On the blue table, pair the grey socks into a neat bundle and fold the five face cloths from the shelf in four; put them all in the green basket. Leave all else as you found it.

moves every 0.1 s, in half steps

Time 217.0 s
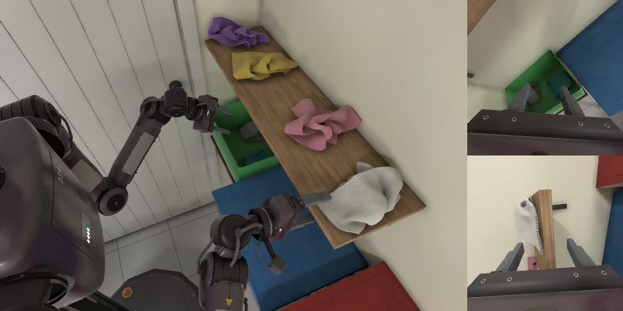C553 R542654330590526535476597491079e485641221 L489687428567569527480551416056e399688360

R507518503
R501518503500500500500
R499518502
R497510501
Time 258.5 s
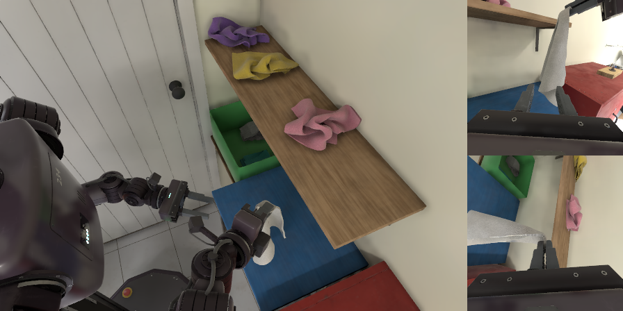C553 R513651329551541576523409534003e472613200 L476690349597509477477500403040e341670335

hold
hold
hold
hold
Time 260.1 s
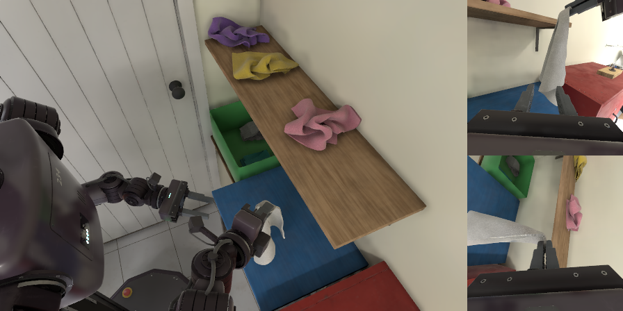C553 R513651329551541576523409534003e472613200 L476690349597509477477500403040e341670335

hold
hold
hold
hold
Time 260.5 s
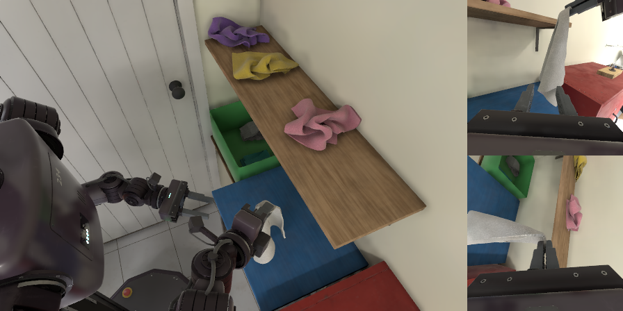C553 R513651329551541576523409534003e472613200 L476690349597509477477500403040e341670335

hold
hold
hold
hold
hold
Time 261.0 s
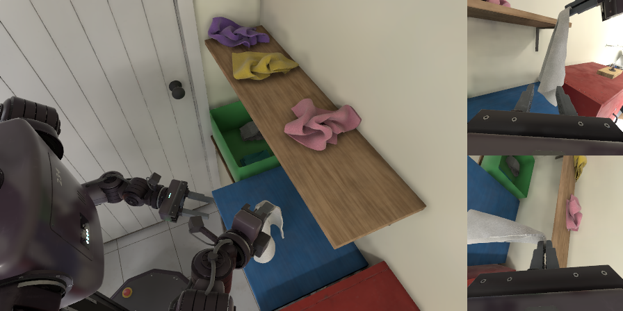C553 R513651329551541576523409534003e472613200 L476690349597509477477500403040e341670335

hold
hold
hold
hold
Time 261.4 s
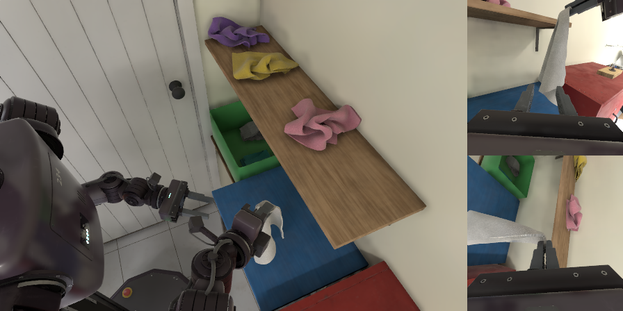C553 R513651329551541576523409534003e472613200 L476690349597509477477500403040e341670335

hold
hold
R497498503499502502500 L496500499500500500491
R497500503497504507500 L496502499500498500500
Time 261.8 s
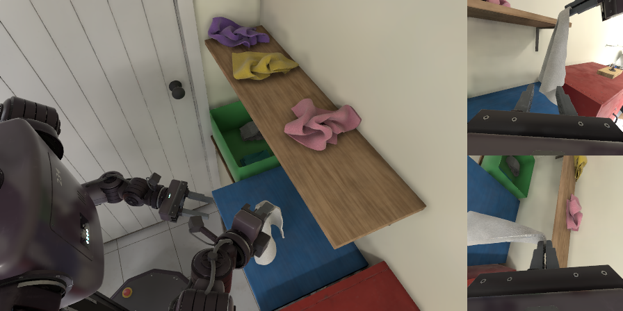C553 R513651329551541576523409534003e472613200 L476690349597509477477500403040e341670335

R496500505497506512500 L497504497498496499500e497496497
R496502505496508516500 L498506495498496499500e492496503
R496502505493508517500 L498506495500496500500e491496505
R497502507493508519500 L497506497500496500500e492494503
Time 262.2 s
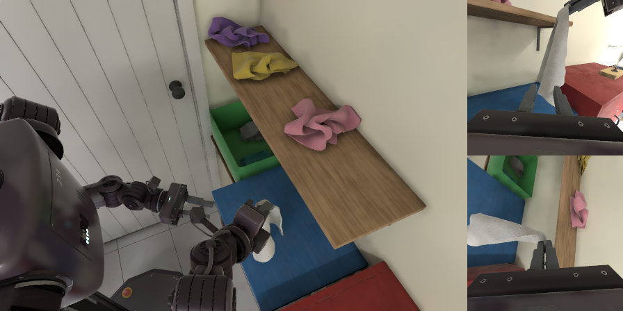C553 R512652330549549572535413535003e476610204 L476692348598509480480500402031e340668335

R495504507494508519500 L495506496500494500500e494494498
R496504505495508517500e521478523 L496506494e497494490
R494502504495508517500 L499506493500496500500e501494487
R494502504495508517500 L499504493501496498500e502494490
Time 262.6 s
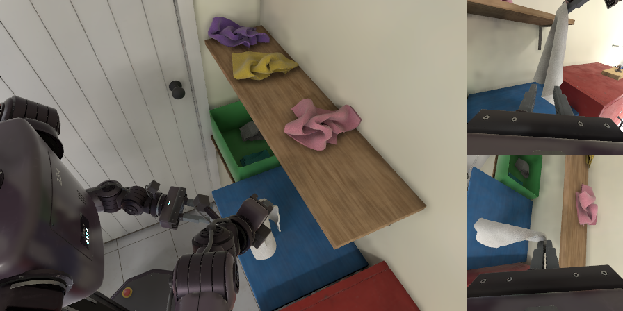C553 R512653331546558567549420536003e481606209 L476693346598509483483500401031e339667333

R496504505493508517500 L498504495501494498500e498496495
R495502507493508517500 L497506497500494500500e495498502
R493502506494508519500 L498508495e493500506
R493502506494508519500 L496506494500496500500e495498507
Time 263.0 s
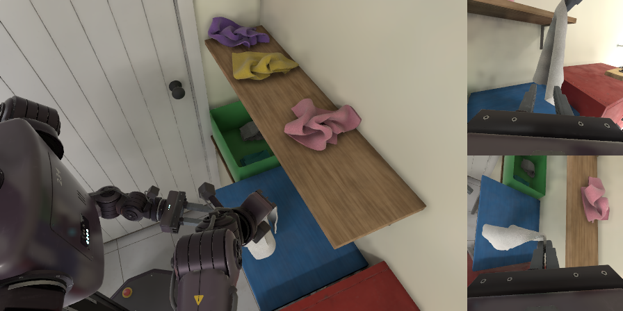C553 R512654332541567561561429536003e484602215 L476695345599509486486500401031e338666333

R493502506493508517500 L498506495500494500500
R493502506493508517500 L498504495
R494502504495508517500 L498504495498496499500e501500498
R494502504495508517500 L498506495498494499500e497500503
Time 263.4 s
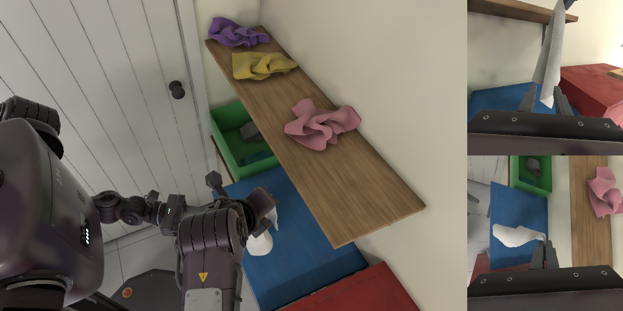C553 R511655333536575556572440535003e487600220 L476696344599509490490500401031e337665333

R494502504495508517500 L499506493e498502506
R493500506495508517500 L498506495501496498500e498502506
R495500507493510517500 L498504495501496498500
R493502506494512515500 L498504495500496500500
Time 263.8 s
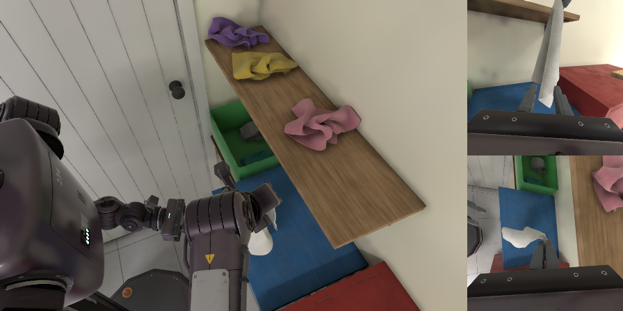C553 R510655333529581551581451532003e490597225 L476697342599508493493500400031e337665334

R493502506497514512500 L500506496500494500500
R496500505498516510500 L500506496
R497500503496516509500 L499506493500496500500e502500501
R496500505496516511500 L500504496500496500500e500502506
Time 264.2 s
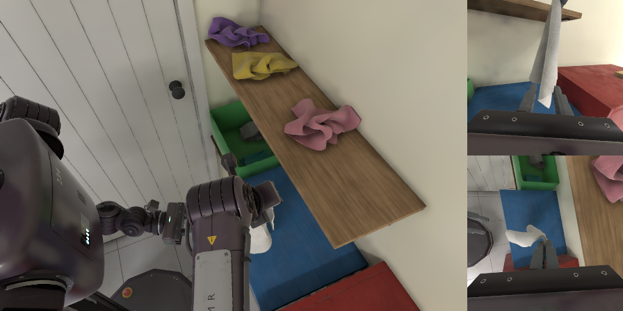C553 R510656334527585546588459523003e492596229 L476699341600508497497500400031e337665332

R496502505496518511500 L500504496500496500500e500504506
R496502505496518509500 L498506495500496500500e500504504
R496500505496518509500 L499506493500496500500e502502501
R494498504498516510500 L499504493500494500500e504500495
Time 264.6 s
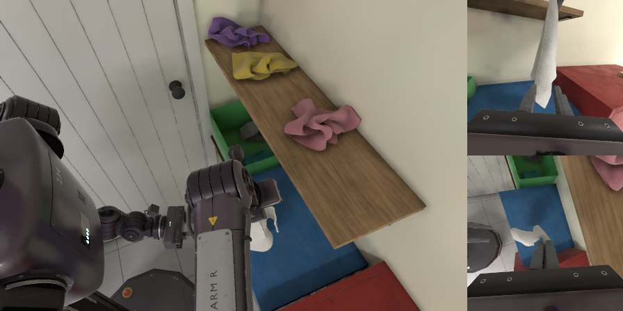C553 R510656335526588539594467512003e493594235 L477700339600508500500500400031e337665333

R494500504498516510500 L500504496e503502497
R494500504498518510500 L499506493500496500500e503506503
R496500505496518509500e500482522 L500506496500496500500e502506505
R496500505496516509500e497472523 L500506496500496500500e502506505
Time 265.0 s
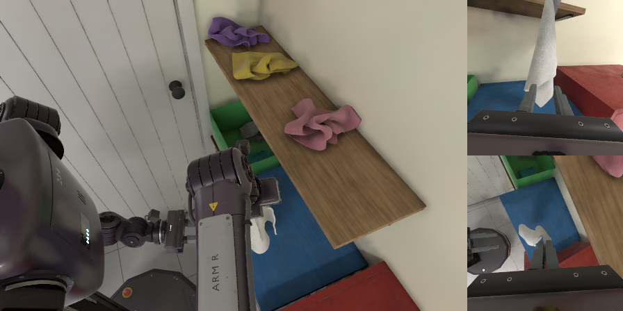C553 R509657336524591535597474500003e494592239 L477702338600508503503500400031e337666333

R494500504496516511500 L498504495500496500500
R494502504496518511500e498480521 L498506495500496500500
R494500504498518510500e494474519 L499506493498496499500
R494500504498516510500 L500504494500494500500
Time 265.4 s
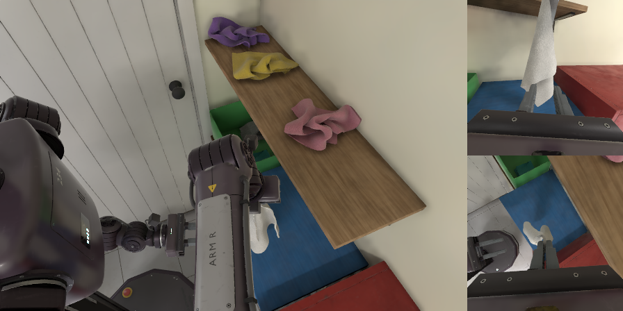C553 R509657337521593529598482488003e493586243 L477703337599508506506500400031e338666332

R494500504496516509500 L500504494e506502496
R495502502496518509500e498486521 L500506494500496500500e504508506
R494500504498516510500 L500504496498496499500e503508508
R494498504499514508500e496486516 L499504497500496500500e504508506
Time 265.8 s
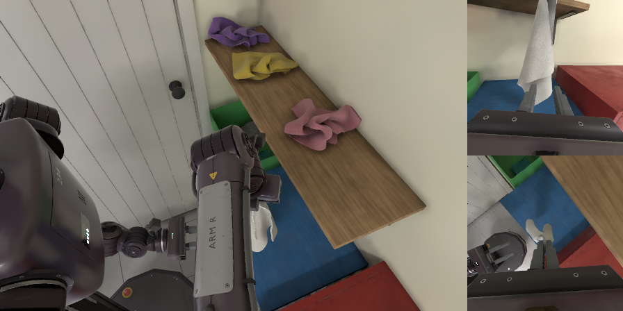C553 R508658337517595525597489476003e493584247 L478704335599508510510500400031e339666332

R495500502498510506500 L499504497
R497498501499506504500 L497502497500498500500
R497498501499504502500
hold
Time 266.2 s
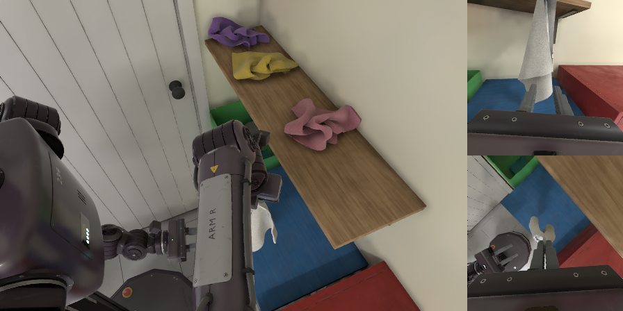C553 R508658338515596523595492471003e492583249 L478705335599509511512500401031e339667332

hold
hold
hold
R498500499
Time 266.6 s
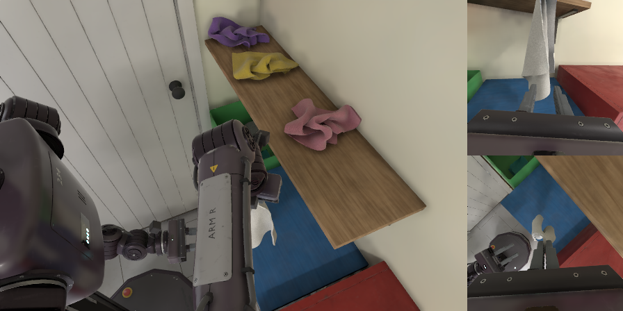C553 R508658338515596523595492471003e492583249 L478705335599509511512500401031e339667332

hold
hold
hold
hold
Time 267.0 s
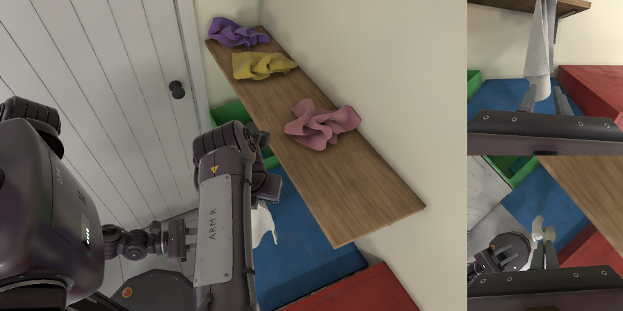C553 R508658338515596523595492471003e492583249 L478705335599509511512500401031e339667332

hold
hold
hold
hold
